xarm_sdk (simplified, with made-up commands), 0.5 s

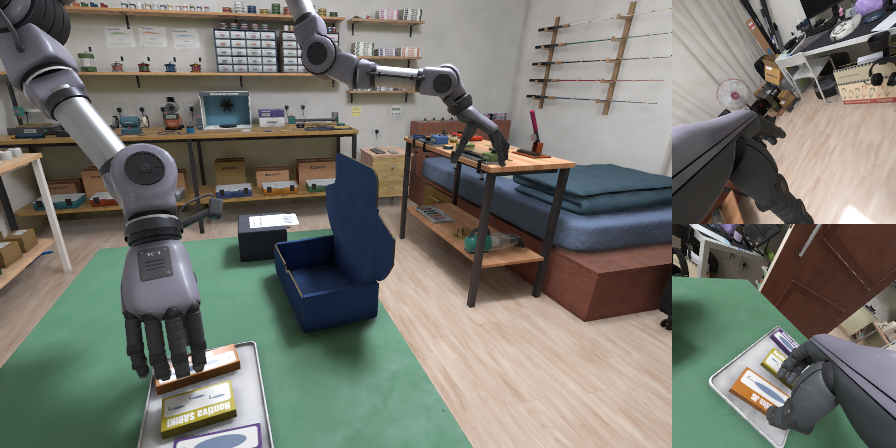R 186 -532 45, 0 0 -100, 63 -78 0, 39, tips 15 20 124, 23 74 126, 5 74 125, -13 75 122, -34 75 109. L 600 165 163, 0 0 -100, -100 0 0, 96, tips 15 12 123, 26 -105 124, 5 -106 125, -16 -106 122, -40 -102 103. Base. Camera 447 -854 358, -20 91 -36, 98 22 0
right.set_servo_cartesian([186.5, -531.7, 44.8, 180.0, 0.2, 39.0])
right.set_gripper_position(349)
right.move_thumb(15.2, 19.5, 124.4)
right.move_index(22.9, 73.9, 125.6)
right.move_middle(5.0, 74.0, 125.3)
right.move_ring(-13.3, 75.2, 121.8)
right.move_little(-34.0, 75.3, 109.2)
left.set_servo_cartesian([600.2, 165.2, 162.7, -180.0, 0.0, -90.0])
left.set_gripper_position(850)
left.move_thumb(15.0, 12.0, 123.1)
left.move_index(25.9, -105.4, 124.4)
left.move_middle(5.0, -106.2, 125.3)
left.move_ring(-16.1, -106.3, 121.7)
left.move_little(-39.7, -102.0, 103.2)
base.move(0.0, 0.0, 0.0)

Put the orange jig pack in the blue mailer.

right.set_servo_cartesian([186.5, -532.6, 36.3, 180.0, 0.2, 39.0])
right.set_gripper_position(383)
right.move_thumb(15.2, 18.0, 124.4)
right.move_index(22.9, 75.9, 125.6)
right.move_middle(5.0, 76.0, 125.3)
right.move_ring(-13.3, 76.2, 121.8)
right.move_little(-34.0, 76.3, 109.1)
left.set_servo_cartesian([600.3, 165.3, 162.8, -180.0, 0.0, -90.0])
base.move(0.0, 0.2, 0.0)
